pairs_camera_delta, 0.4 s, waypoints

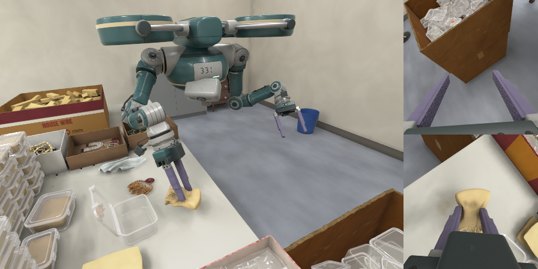R -47 160 581, 37 92 13, -37 27 -89, 33. L 397 -10 905, 16 92 -37, -96 23 14, 80. Camera 471, -4 -90 -42

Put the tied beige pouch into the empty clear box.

R: position x=-54 y=+3 z=-15 rotation rx=+0.8 ry=+15.7 rz=+7.3 grip=-1 | L: position x=+0 y=+0 z=+0
